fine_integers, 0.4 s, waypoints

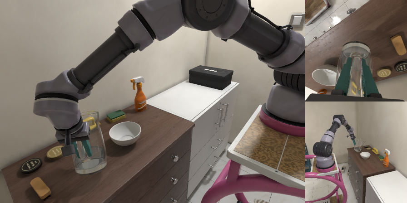R 689 461 967, 24 -18 -95, 60 80 0, 21. Camera 221 614 1367, 61 -65 -45, -74 -67 -4
68898,46148,96678,8973,27042,-1355,2095

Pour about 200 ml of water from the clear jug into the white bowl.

66824,44248,100621,11213,28727,-336,0
